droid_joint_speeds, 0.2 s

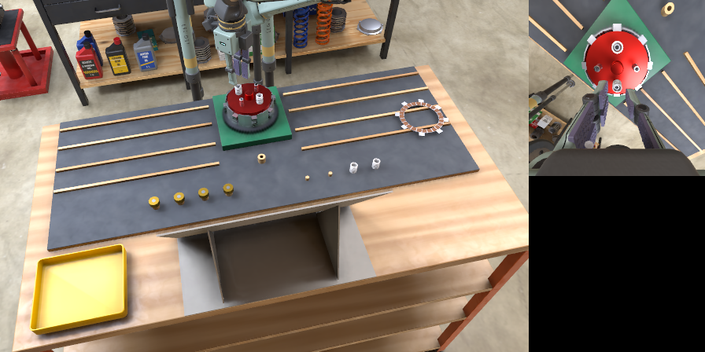R joints -68 109 53 129 51 104 63, 511 -19 161, 0 0 -100, 71 -70 0, 27. Torso joints 563. Base. Camera 1438 -110 926, -60 10 -79, 20 98 -3

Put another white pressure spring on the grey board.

[-0.04, -0.03, 0.12, 0.13, 0.09, -0.13, 0.00, 0.77, 0.003, 0.000, 0.000, 0.00]
